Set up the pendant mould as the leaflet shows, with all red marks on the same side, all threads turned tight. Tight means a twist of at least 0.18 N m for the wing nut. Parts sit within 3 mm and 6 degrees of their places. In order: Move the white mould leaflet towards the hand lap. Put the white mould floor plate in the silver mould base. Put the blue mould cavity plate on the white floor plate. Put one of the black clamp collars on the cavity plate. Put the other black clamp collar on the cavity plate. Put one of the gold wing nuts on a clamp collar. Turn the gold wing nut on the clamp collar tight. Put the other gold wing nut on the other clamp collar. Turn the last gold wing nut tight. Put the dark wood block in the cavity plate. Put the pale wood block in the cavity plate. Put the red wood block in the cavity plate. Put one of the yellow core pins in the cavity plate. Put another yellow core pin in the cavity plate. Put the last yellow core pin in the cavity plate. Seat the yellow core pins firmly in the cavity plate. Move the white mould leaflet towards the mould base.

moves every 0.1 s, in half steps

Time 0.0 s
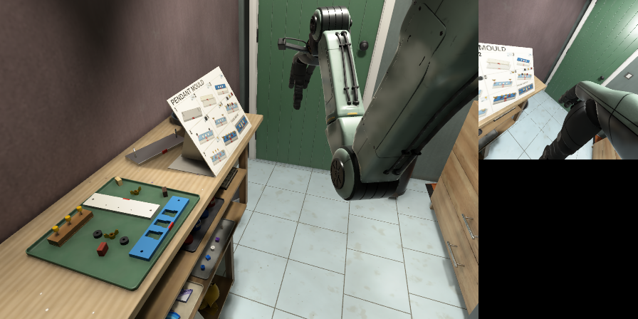C532 R539574462490599512509489599115t519487648i527625649m505626650r484626645e552575358

hold
B500500498
B500500494
B501500488
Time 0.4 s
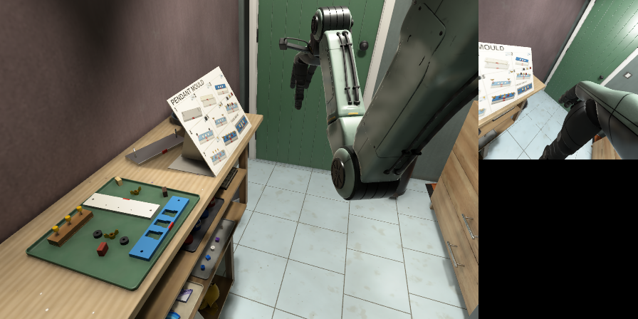C532 R540574462490599512510489599115t519487648i527625649m505626650r484626645e552575358

B502500482
B502500476
R501500502 B502500471
B502500466
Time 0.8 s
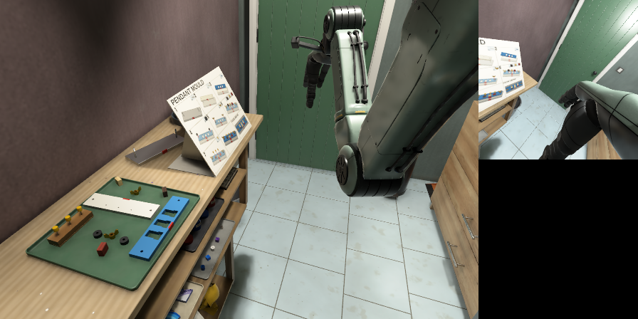C532 R552574465491599513518489598115t519487648i527625649m505626650r484626645e555575360

B502500460
R502500499 B503500455
B504500451
B504500447
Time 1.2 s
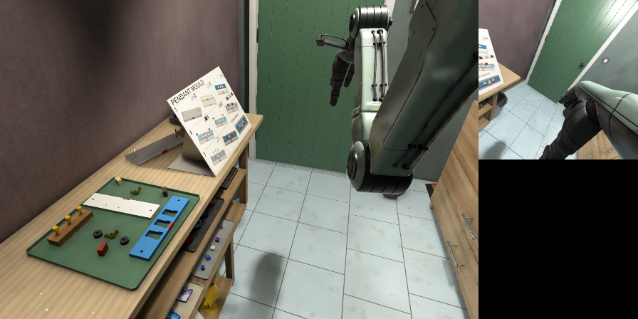C532 R573574467493599514532489594115t519487648i527625649m505626650r484626645e561575363

B504500444
B504500441
B504500437
B504500435
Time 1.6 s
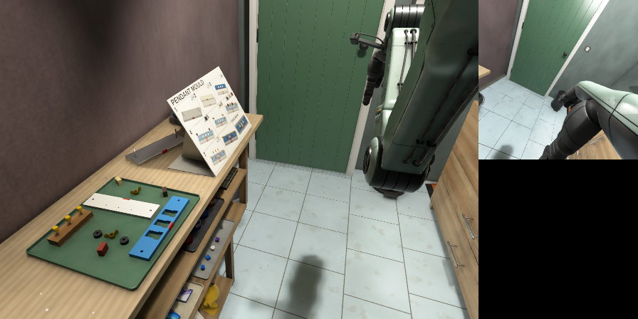C532 R601574465496599515549489587115t519487648i527625649m505626650r484626645e569575365

B505500434
R502500501 B505500432
B505500431
B505500431
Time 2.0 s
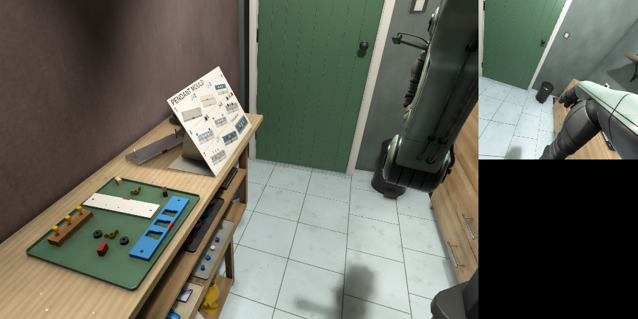C532 R631574457499599515566489575115t519487648i527625649m505626650r484626645e579575365

B505500432
B505500432
B505500433
B505500435
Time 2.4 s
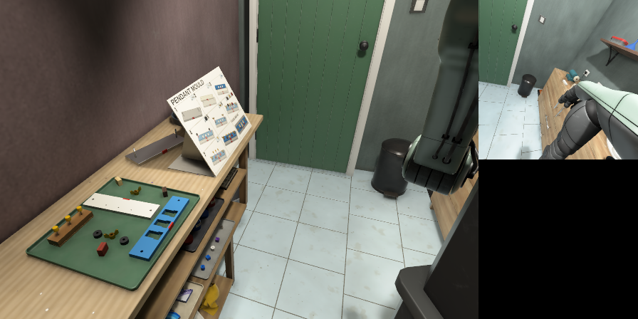C532 R659574443502599515580489559115t519487648i527625649m505626650r484626645e589575364

B504500438
B504500441
B504500444
B504500447
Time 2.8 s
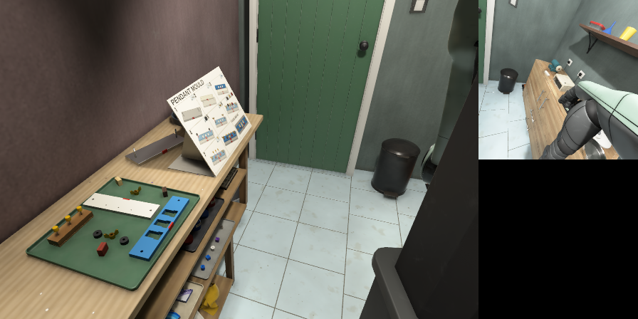C532 R680574426505599515589489544115t519487648i527625649m505626650r484626645e597575361

R498500500 B504500451
B503500455
B503500460
R498498500 B503500465
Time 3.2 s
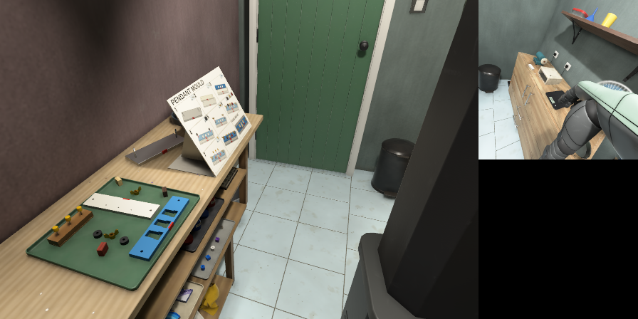C532 R693574411507599514594489532115t519487648i527625649m505626650r484626645e603575358

B502500471
B501500476
B501500482
R499500502 B501500488
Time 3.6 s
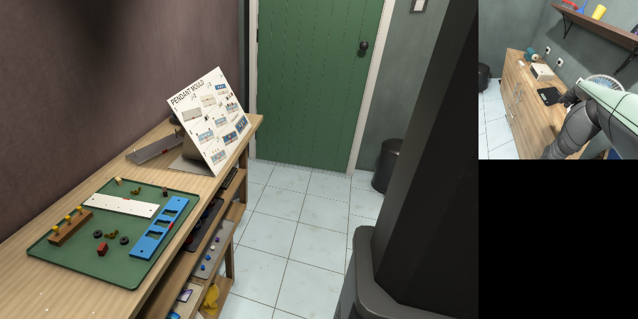C532 R699574403507599514596489525115t519487648i527625649m505626650r484626645e606575355

R499500502 B501500494
B503500498
B510500500
B519500500
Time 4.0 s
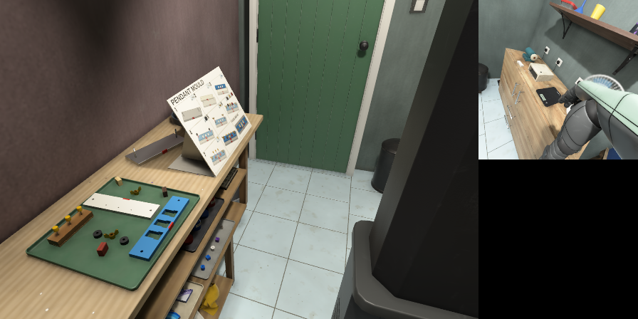C532 R700573405508599514596489525115t519487648i527625649m505626650r484626645e607575357

B529500499
B538500498
B546500498
B552500498
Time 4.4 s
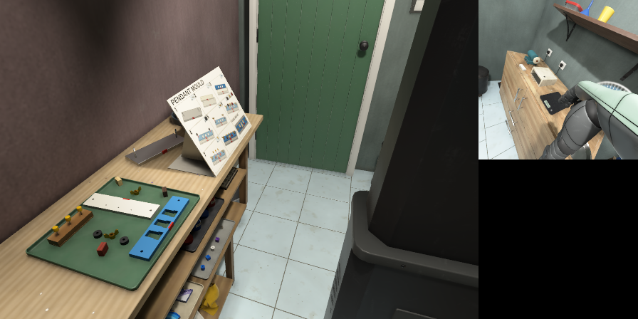C532 R706574422508599514596489525115t519487648i527625649m505626650r484626645e612575372

B556500498
B558500499
B558500499
B557500499
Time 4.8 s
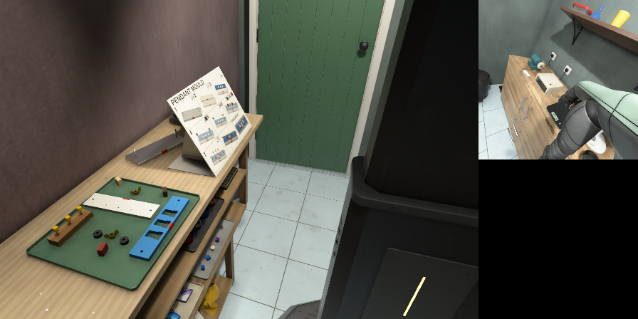C532 R714574446508599513596489524115t519487648i527625649m505626650r484626645e620575396

B553500499
B548500499
B541500499
B533500499
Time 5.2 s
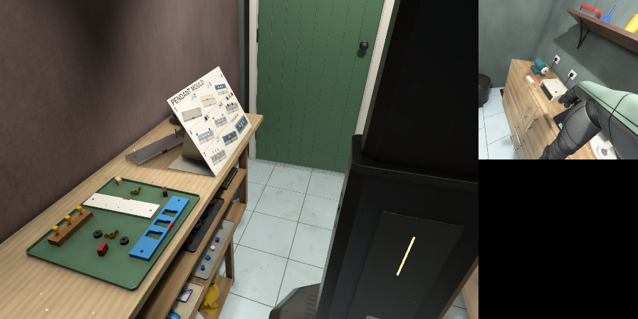C532 R721574465508599513596489524115t519487648i527625649m505626650r484626645e627575416

B524500500
B514500500
B505500501
B500500506
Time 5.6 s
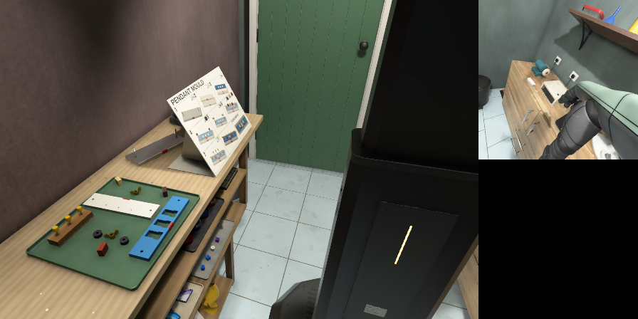C532 R722574470508599513597489524115t519487648i527625649m505626650r484626645e629575423

B500500513
B501500521
B502500527
B503500533
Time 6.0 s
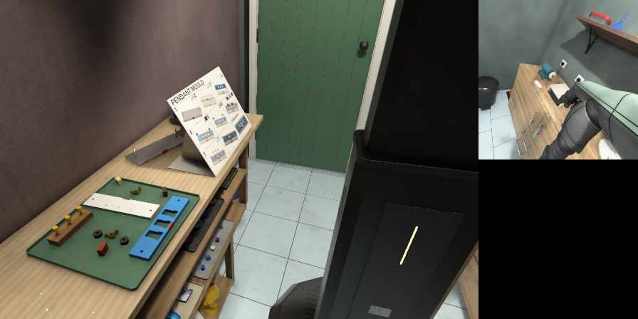C532 R717574479507599514595489530115t519487648i527625649m505626650r484626645e627575425

R498500502 B503500538
B503500544
B504500549
B505500553
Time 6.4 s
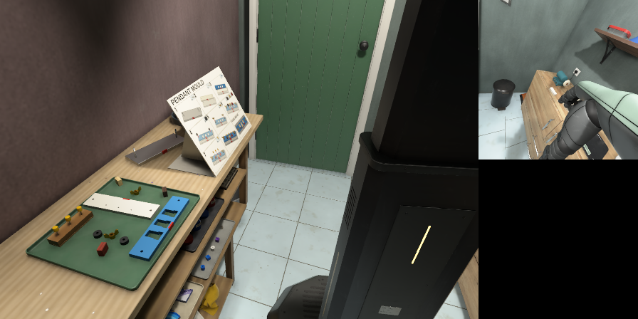C532 R703574497505599515590489543115t519487648i527625649m505626650r484626645e622575432

B505500557
R498500502 B505500561
B505500564
B506500565
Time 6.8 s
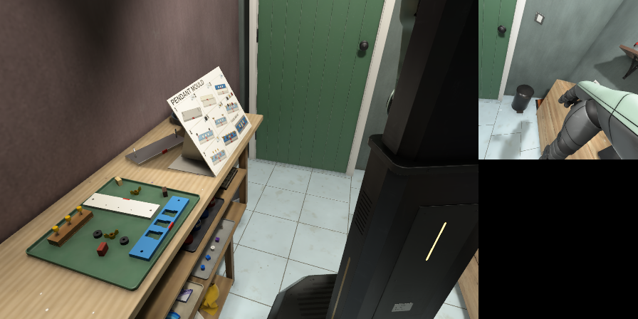C532 R681574519502599515580489559115t519487648i527625649m505626650r484626645e614575439

B506500567
B506500568
B506500568
B506500567
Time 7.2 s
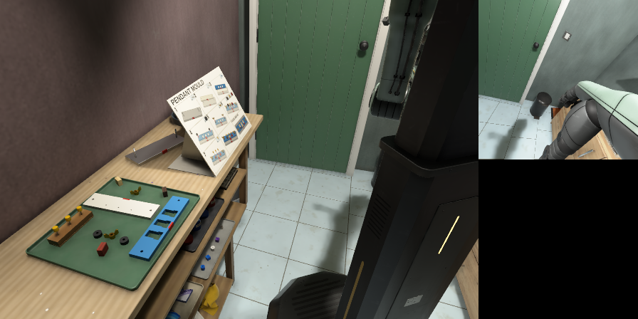C532 R653574538499599515566489575115t519487648i527625649m505626650r484626645e604575446

B505500565
B505500562
B505500560
B505500557
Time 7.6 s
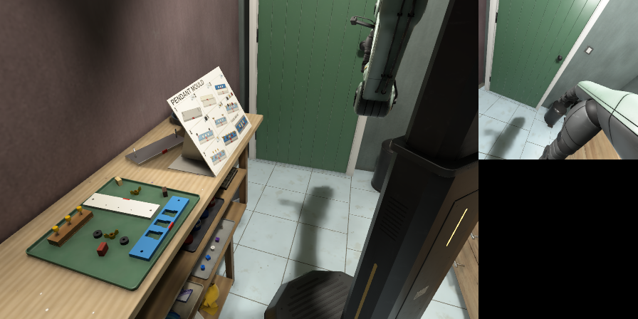C532 R624574550496599515550489586115t519487648i527625649m505626650r484626645e593575450

B505500552
B504500547
B503500542
B503500537
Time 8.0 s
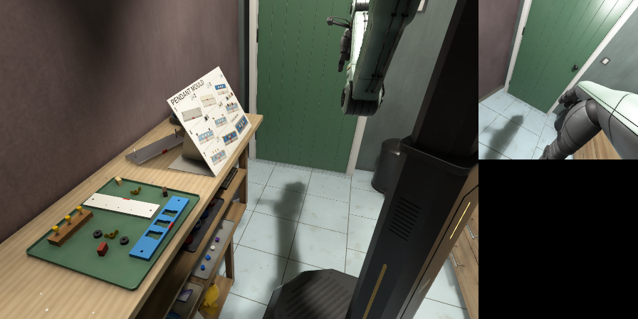C532 R601574554494599514538489592115t519487648i527625649m505626650r484626645e585575451

R503500500 B503500530
B502500524
B502500517
R503498500 B501500510
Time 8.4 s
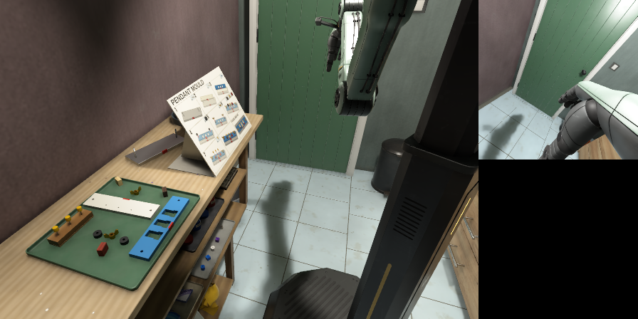C532 R591574556493599514531489594115t519487648i527625649m505626650r484626645e580575452

B501500505
R501500499 B501500507
B503500516
B505500527
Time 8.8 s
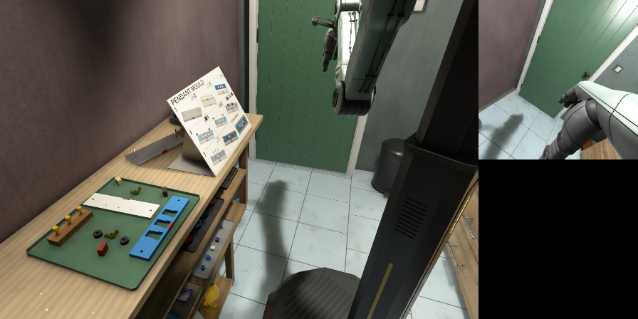C532 R585574556492599514528489595115t519487648i527625649m505626650r484626645e579575452

R496500501 B507500538
B509500547
R497500500 B511500553
B511500558
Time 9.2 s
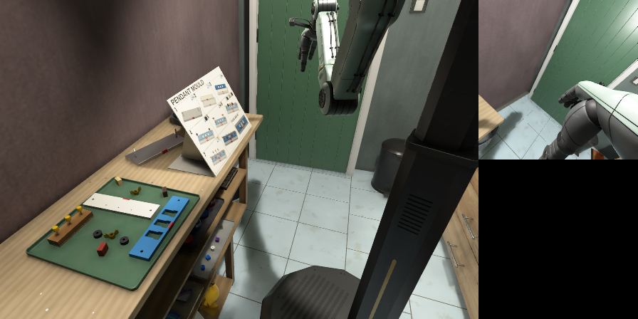C532 R559574557490599512514489598115t519487648i527625649m505626650r484626645e569575453

B511501561
R499500498 B512501562
B512501560
B511500556
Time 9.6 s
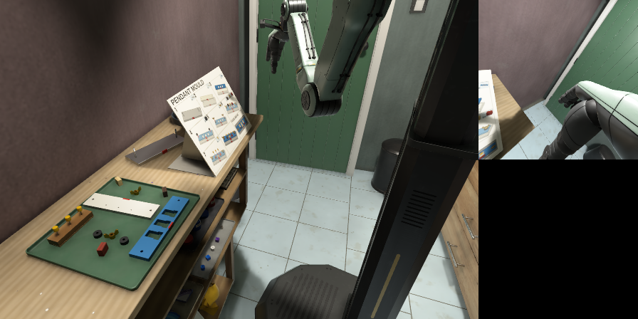C532 R526574553488599510495489599115t519487648i527625649m505626650r484626645e556575452

B509500550
R502498499 B508500543
B507500534
B505500523
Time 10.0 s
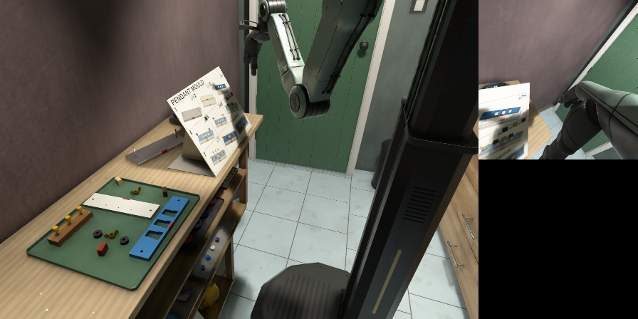C532 R506574546487599509483489598115t519487648i527625649m505626650r484626645e547575450

R503500501 B502500512
hold
hold
hold
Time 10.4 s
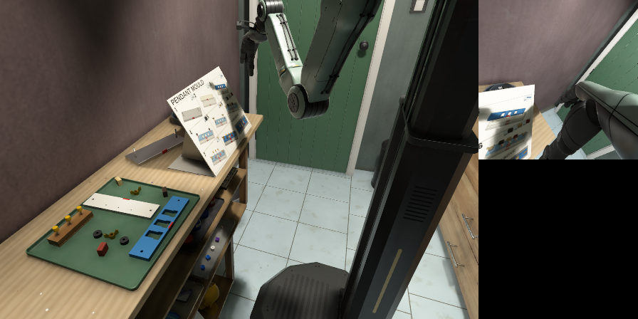C532 R504574546487599509482489598115t519487648i527625649m505626650r484626645e546575450

R500500500
hold
hold
Rm500499500
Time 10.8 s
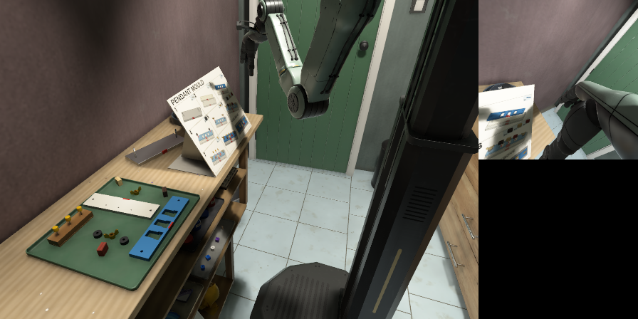C532 R504574546487599509482489598115t519487648i527625649m505626650r484626645e546575450

Ri498500500m500482499r500490501
Ri495500500m500452485r500456495
Ri493500499m502436458r502427464
Rm503450445r503439441
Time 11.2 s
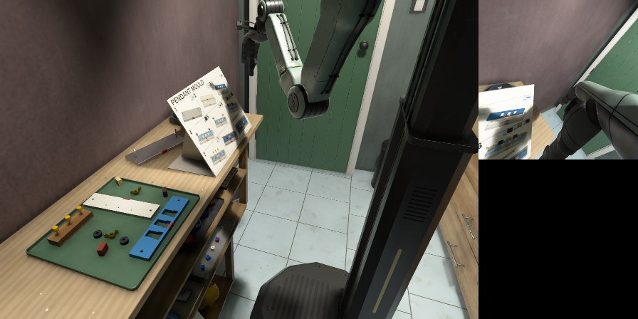C532 R505574546487599509482489598089t519487648i521625649m506565621r484562625e546575450

Rm503477458r503471447
Rm501494481r501494473
Rm500499494r500500490
Rr500500494
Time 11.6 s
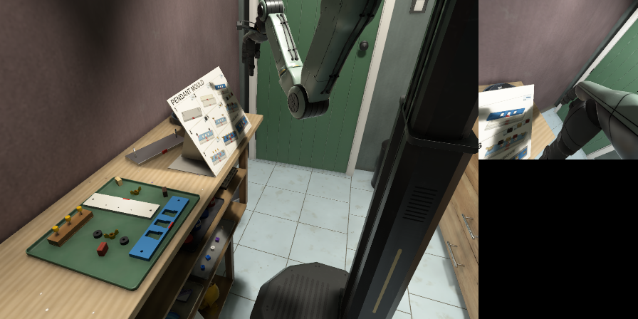C532 R505574546487599509482489598083t520487647i520625648m508553590r486548582e546575450

hold
hold
hold
hold
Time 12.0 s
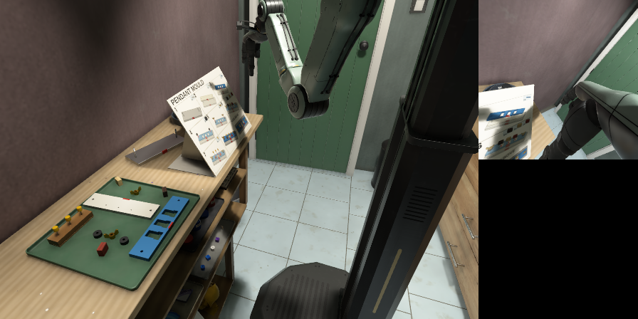C532 R505574546487599509482489598083t520487647i520625648m508553590r487548580e546575450

hold
hold
hold
hold
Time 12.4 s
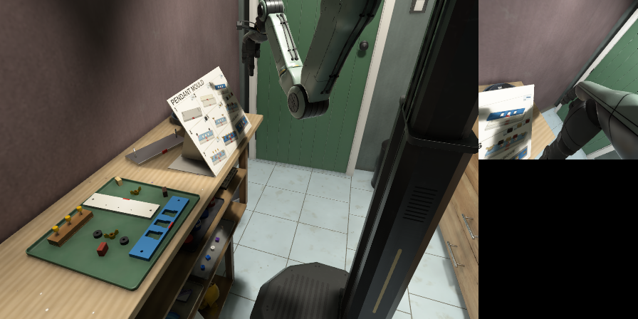C532 R505574546487599509482489598083t520487647i520625648m508553590r487548580e546575450

hold
hold
hold
hold
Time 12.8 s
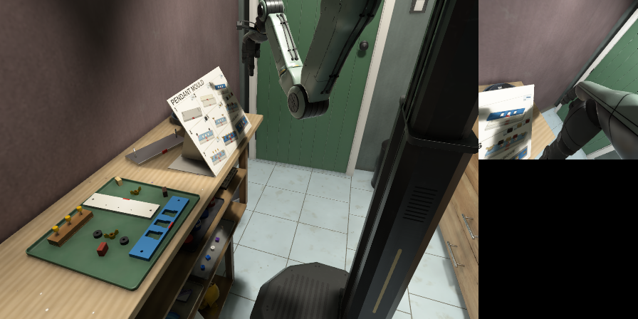C532 R505574546487599509482489598083t520487647i520625648m508553590r487548580e546575450

hold
hold
hold
hold
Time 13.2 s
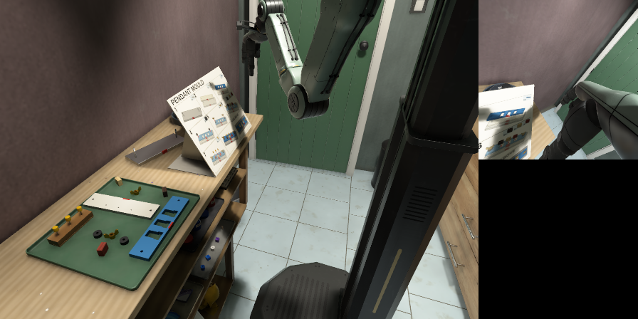C532 R505574546487599509482489598083t520487647i520625648m508553590r487548580e546575450

hold
hold
hold
hold
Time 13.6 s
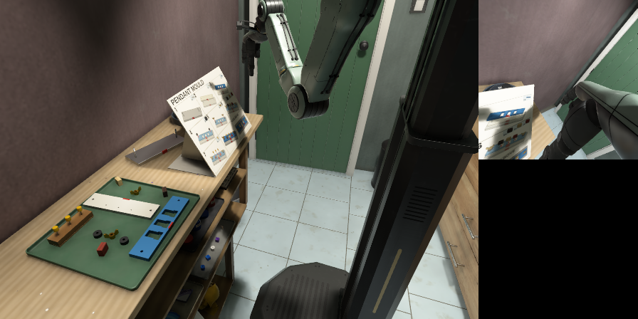C532 R505574546487599509482489598083t520487647i520625648m508553590r487548580e546575450

hold
R497498497502498499500i500498501
R477496487506490498500t500504501i500490502
R453492471511478496500t500507501i500486501
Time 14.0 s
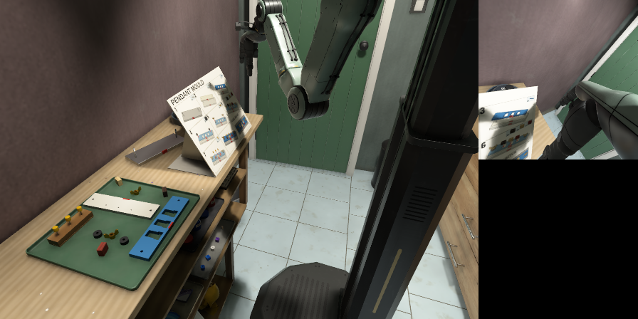C532 R501573544488599511476486596077t520489648i520618650m508553590r487548580e545575449

R429488456519466494500t500510501i500486501
R410484445523456494500t500510500i500490500
R403486443518452492500t500510500i500490499
R402490444511450488500t500510500i500489493
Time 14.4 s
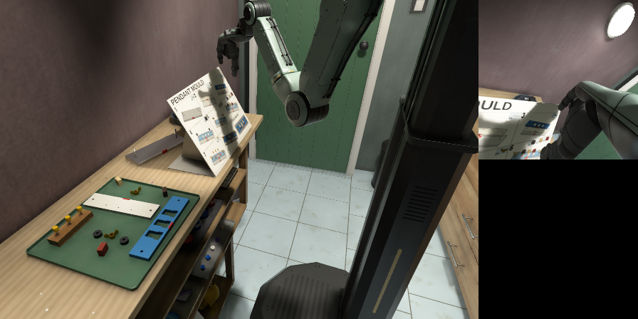C532 R482570533489597521445476580056t520502649i520602649m508553590r487548580e543577443

R400494445504450482500t500510499i501489487
R398496447502452474500t500510495i502491483
R402498450500456468500t501511488i502492487
R410500452499462466500t501511483i501492494
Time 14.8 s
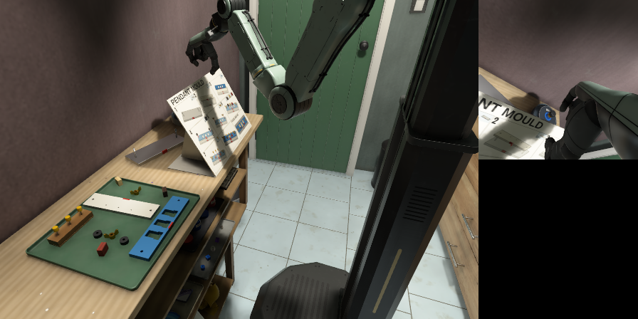C532 R461569521502598522417490555035t521517641i522589631m508553590r487548580e532573447

R431500462499472473500t501509485i500496498
R453500473500480481500t501509492i500496500
R479500488501490491500t501503497
R495498497t500502499i500498500
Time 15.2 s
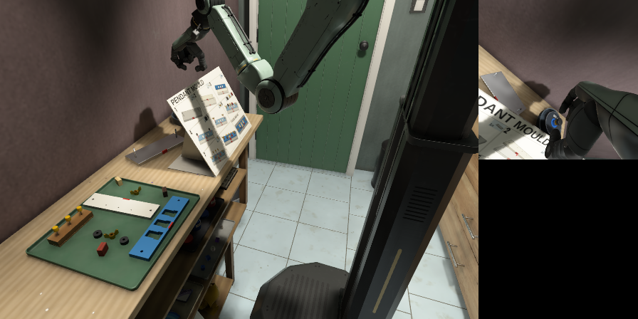C532 R452569516512596524411500545024t522526629i523584630m508553590r487548580e523569449

Rt500500499
Rt500503500
Rt500501500i500499500
Rt501504499i501496499m500500498r500500498
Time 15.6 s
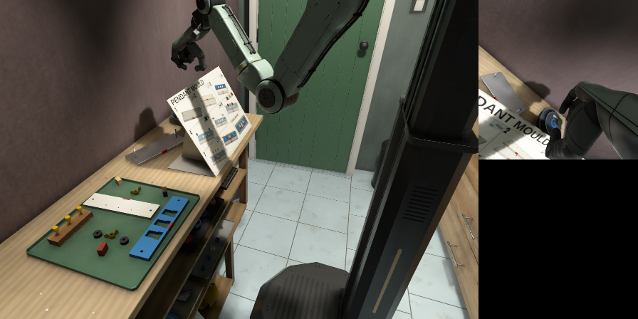C532 R452569516512597523411500545021t522528629i523583630m508553590r487548580e523569449

Rt500502500i500499500m500499500r500501500
Rt500502500i500498500m500500499
R502502499t500500501m500500501r500500501
R508518497t500503500i500498500
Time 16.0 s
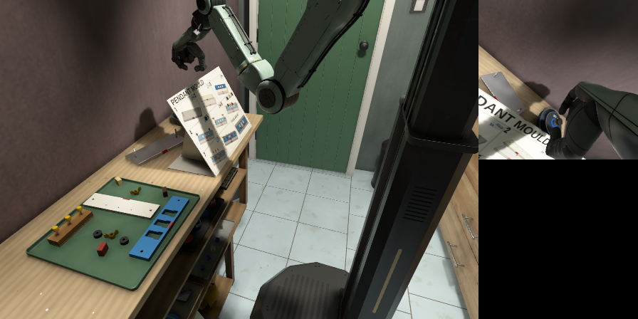C532 R453570516511597523411500545018t522530629i523581630m508552589r487549580e523569449

R515534495t500502500
R521542493t501507498i501493498m500500498r500500498
R523544492t500502500i500498500m500500501r500500501
R521540493t500504501i501496501m500500501r500500501
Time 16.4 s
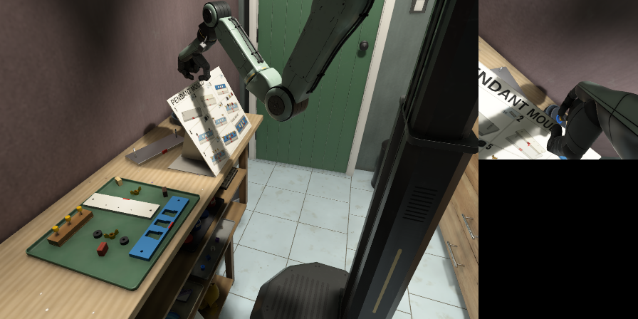C532 R457579515511597523411500545011t523535628i524576630m508552589r487548579e529573445

R516534492t499505501i500497501
R511520494t500503500i501496500
R504506499t500502500i500496500
Rt500502500
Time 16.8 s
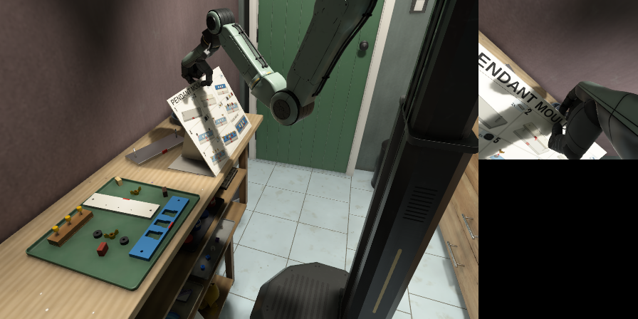C532 R459583514511597523411500545005t522538629i524572631m508552590r487549580e533575442

Ri500497500
Rt500503500i501495500
Rt500504500i501495500
Rt500504500i500500499
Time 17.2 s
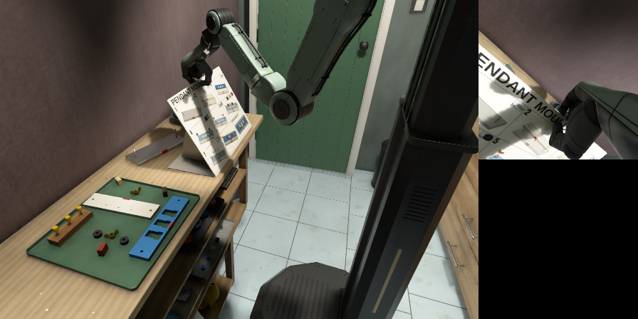C532 R459583514512597523411500545000t522542629i525568631m508552590r487549580e532575442

Rt500504500i499502500
Rt500504500
Rt500504499
Rt500505500
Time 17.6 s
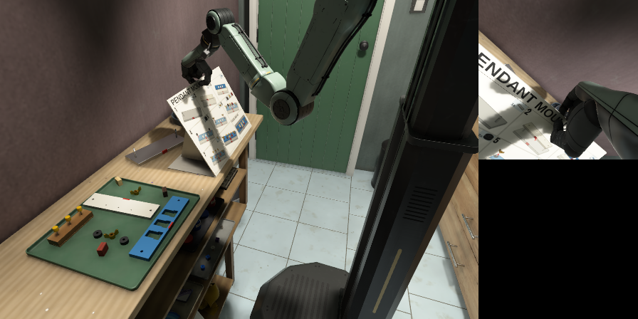C532 R459583514512597523411500545000t522546629i524570631m508552590r487549580e532575442

Rt501503498i501496498r500500499
Rt501508495i502490495m500500497r500500497
Rt502513492i503485492m500499496r500500496
hold
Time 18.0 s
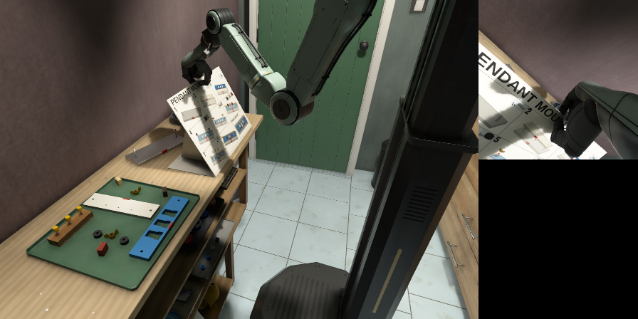C532 R459583514512597523411500545000t522547628i525568630m508552587r487549577e532575442

Rt502514492m500500496r500500497
Ri503486492m500500496r500500497
Rm500500496r500500497
Rt503515492i502485491m500500496r500501497
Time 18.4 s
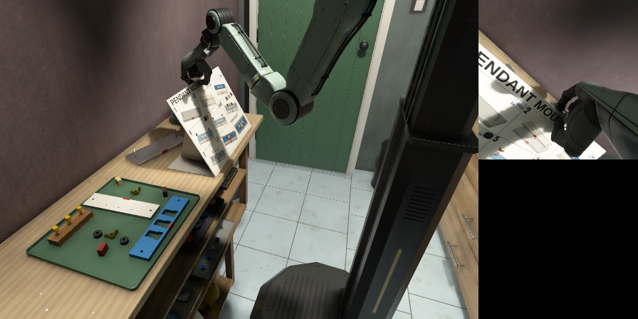C532 R459583514512597523411500545000t522549627i530568631m508552582r487549573e532574442

Rt502512494i498487492m500500496r500501497
Rt503508497i499490495m500500496r500501497
Ri502490494m500500497r500501497
R511496496t504510495i501487493m500501498r500501497
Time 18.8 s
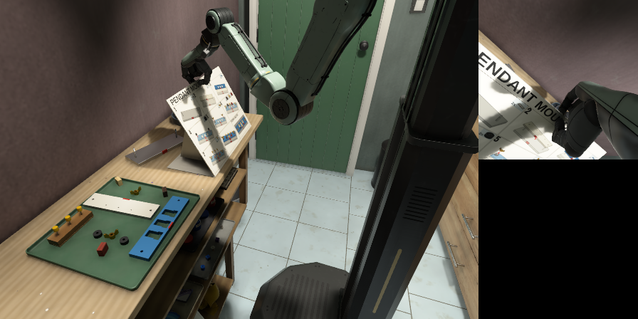C532 R459583514512597523411500545000t520549628i525568631m508552577r487550569e532574442

R532486489t504512494i502486492r500501498
R554476480t505514493i503485491m500502499r500501499
R573470474
R577466477
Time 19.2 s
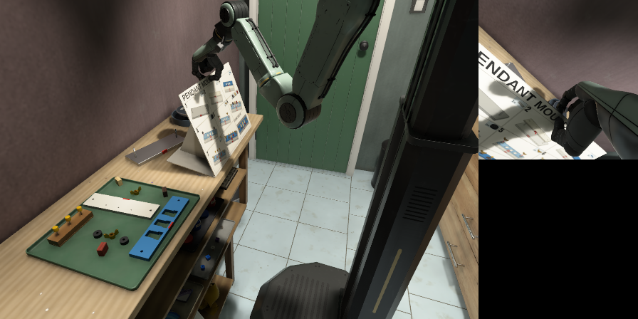C532 R472577510511597524411500545000t523549628i529567630m508554576r487551568e537576439

R571464485i499486491
R556466503t503515492i499485491
R541474522497504499500
R534482546497508499500
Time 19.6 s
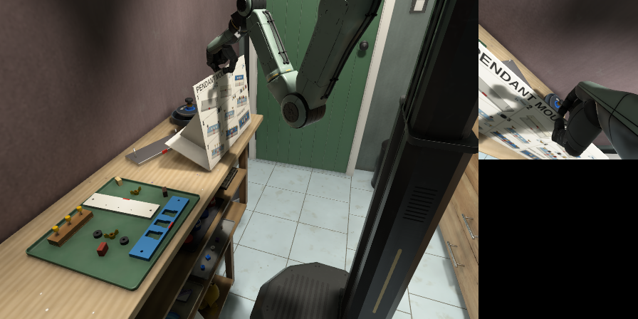C532 R483571512511597523411500547000t521549629i525566631m508554576r487551568e540577441

R531488570499508498500
R532492584499510498500
R533492592500512500500
R535492594502512499500
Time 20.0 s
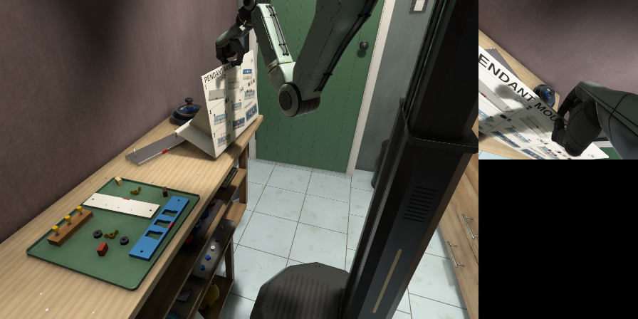C532 R491569531514597521415501553000t522549629i525566631m508554576r487551568e539573451

R535490594502512499500
R535492594503508501500
R537494593
R537496593
